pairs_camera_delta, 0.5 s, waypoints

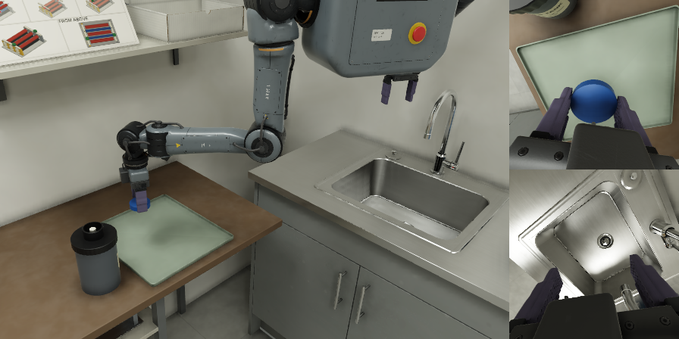R 504 -251 1603, -4 88 47, 93 -14 34, 94. L -335 95 1321, -4 88 48, -40 -45 80, 58. Base. Camera 888, 4 -88 -47

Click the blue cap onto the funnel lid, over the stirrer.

R: position x=+0 y=+0 z=+0 | L: position x=-57 y=-3 z=-129 rotation rx=+0.1 ry=-5.0 rz=-2.3 grip=-11 | base forward=+0 left=+0 turn_left=+0.0
